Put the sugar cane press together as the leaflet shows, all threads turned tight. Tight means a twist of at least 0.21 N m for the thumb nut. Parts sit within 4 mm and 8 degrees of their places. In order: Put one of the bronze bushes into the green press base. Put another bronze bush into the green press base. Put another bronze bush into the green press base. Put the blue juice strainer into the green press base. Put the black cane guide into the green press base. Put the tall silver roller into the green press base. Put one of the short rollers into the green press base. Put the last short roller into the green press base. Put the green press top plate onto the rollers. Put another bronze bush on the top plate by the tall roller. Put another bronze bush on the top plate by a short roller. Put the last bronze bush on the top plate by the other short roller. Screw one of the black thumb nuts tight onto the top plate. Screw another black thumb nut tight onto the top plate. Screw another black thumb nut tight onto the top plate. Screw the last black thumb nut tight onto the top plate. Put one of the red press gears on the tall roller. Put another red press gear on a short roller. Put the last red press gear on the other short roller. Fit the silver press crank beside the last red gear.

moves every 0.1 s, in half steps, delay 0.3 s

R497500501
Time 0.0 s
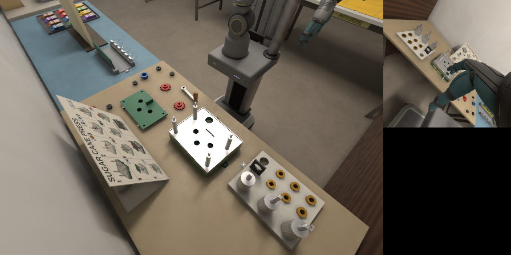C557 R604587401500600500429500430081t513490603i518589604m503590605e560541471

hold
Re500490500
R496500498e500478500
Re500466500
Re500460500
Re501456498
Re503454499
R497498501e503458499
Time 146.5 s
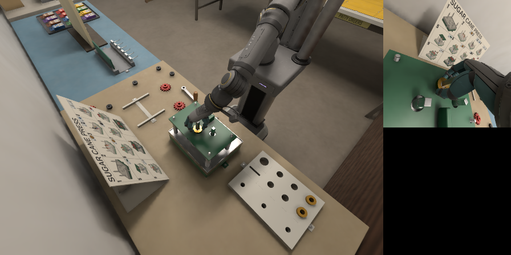C557 R504635336500600500401500484025t513518605i518556605m504556605e571549398

hold
hold
R499502502t501518496i499489497m500492497
Rt500506499i500496499m500497499
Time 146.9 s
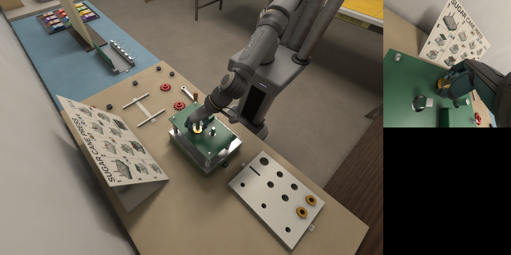C557 R504636336500600500401500484025t513518605i518556605m504556605e571549397

R501500503t500499500i500501500m500501500
R501498503t500499500i500501500m500501500
R499496502t500498500i500502500m500502500
R499492502t500498500i500502500m500502500
R499482502t500495500i500506500m500506500
R500466500t500491500i499513500m500511500
R500440500t500488500i499515500m500515500
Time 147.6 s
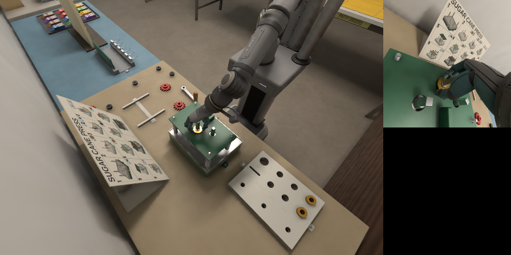C557 R505636336500600500401500484029t513516605i518558606m504558605e571549397

R505418498500498500500t500491500
R520414489500492500500
R541426478500484500500
R572454460500472500500
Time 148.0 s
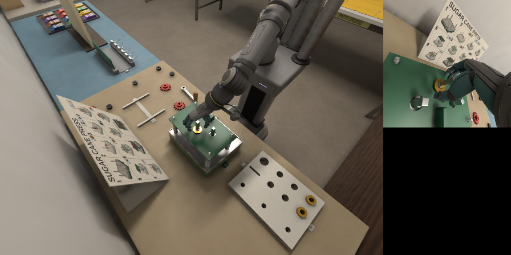C557 R505631336500600500401500484049t513508605i518570606m503569605e571547399

R597482447500464500500
R614508437500456500500t500501500
R625522432500452500500
R627532431500450500500
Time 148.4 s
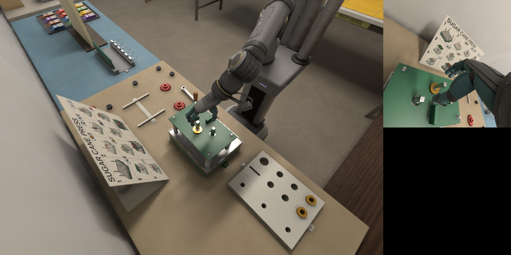C557 R511619333500600500403500476060t513503605i517575606m503575605e573543404

R627536431500452500500
R616538437501456498500
R597532447499462497500
R572524462499472497500
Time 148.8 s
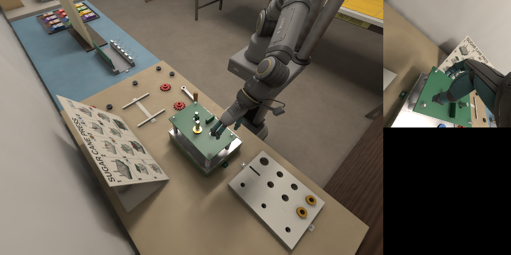C557 R530621322499600500412500452059t513503605i517575606m503575605e578542404

R547516474498482499500
R525508486
R509504495500496500500
hold
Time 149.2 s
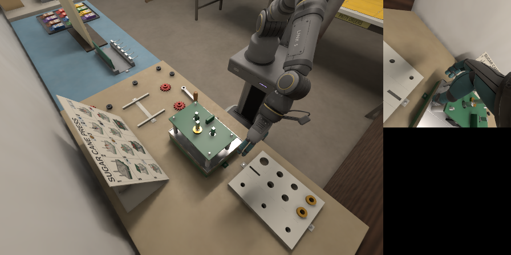C557 R548627313500600500426500433059t513504605i517575606m503575605e581544401

hold
hold
hold
hold
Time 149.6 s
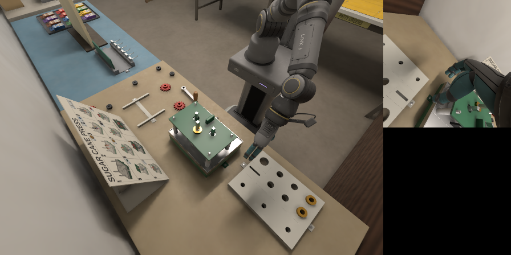C557 R552628311500600500429500430059t513504605i517575606m503575605e582545400

hold
R497498501
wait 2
B503503500
B512511500
B522521500
B527526500
B523522500
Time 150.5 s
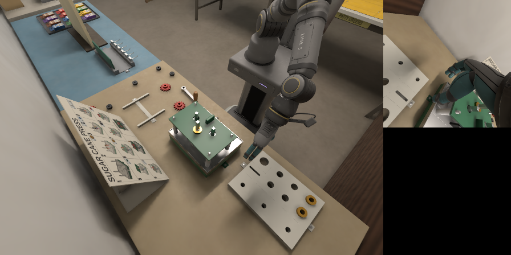C557 R551628310500600500429500430059t513504605i517575606m503575605e582545399

B512511500
hold
hold
hold
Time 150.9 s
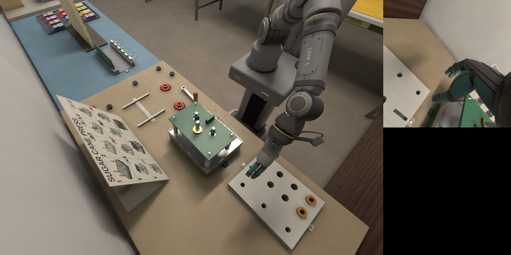C557 R551629296500600501429500430059t513504605i517575606m503575605e581545386

hold
hold
hold
R509502495500496500500
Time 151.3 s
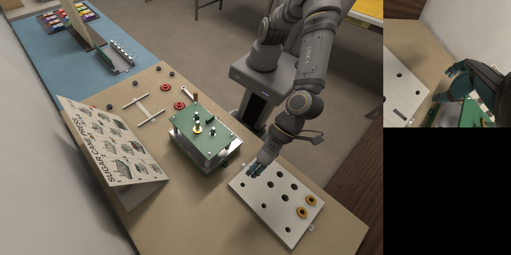C557 R551628297500600500429500430059t513504605i517575606m503575605e581545386

R522508488500490500500
R550520473500480500500
R575530459500470500500
R603540443500462500500
R620548432500454500500
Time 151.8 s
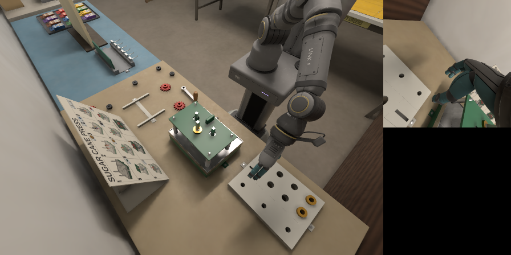C557 R553629296500600500431500428059t513504605i517575606m503575605e582546385

R631554428499450497500
R633560429499450497500
R629568432499452497500
R619578436498454499500
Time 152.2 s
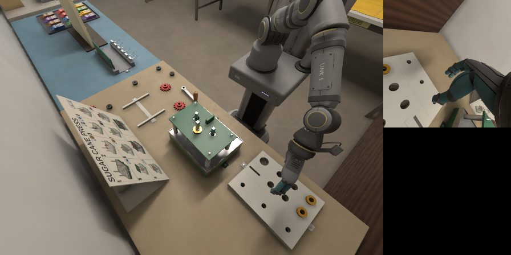C557 R570636286499600501448500414059t513504605i517575606m503575605e584551380

R592590449498464499500
R562596465498474499500
R533584483
R514564493
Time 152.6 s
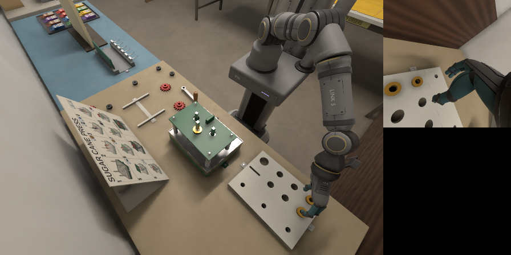C557 R591647275500600501473501404059t513504605i517575606m503575605e587563372

R503536499
hold
R497504501
hold
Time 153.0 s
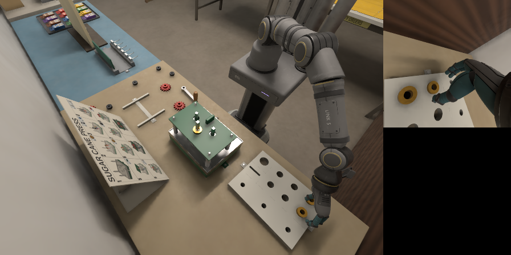C557 R597661271500600500481500402059t513504605i517575606m503575605e589576367

hold
hold
R497508501t500503500i500496500m500495500
R498520499
R498532499t500503500m500495500
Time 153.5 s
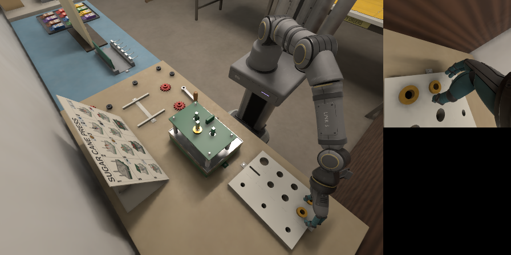C557 R597662271500600500481500402059t513504605i517575606m503575605e589578366

R500536500t500503500i500496500m500495500
R499534502t500503500i500496500m500495500
R499528502t500503500i500496500m500495500
R499518502t500503500i500496500m500495500
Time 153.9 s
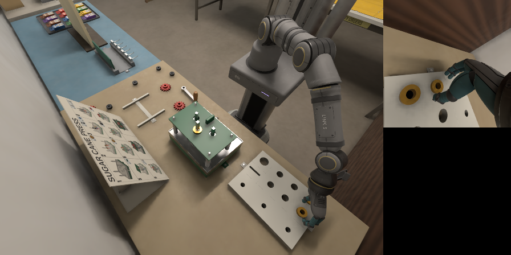C557 R597666271500600500481500402052t513506605i517571606m503570605e589580366

R499510502t500504500i500495500m500495500
Rt500504500i500495500m500495500
Rt500504500i501494500m500495500
Rt500504500i501494500m500495500
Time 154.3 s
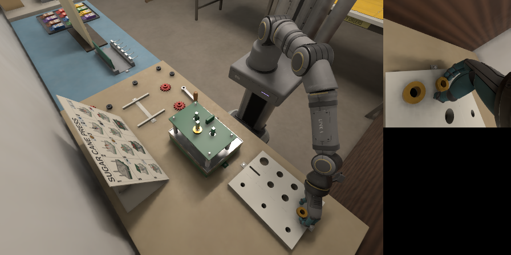C557 R597670271500600500481500402043t513510605i517567606m504564605e590583365

Rt500505500i500494500m500495500
R497500501t500505500i500493500m500495500
Rt500505500i500493500m500500499
Rt500501500i500493500m500501500
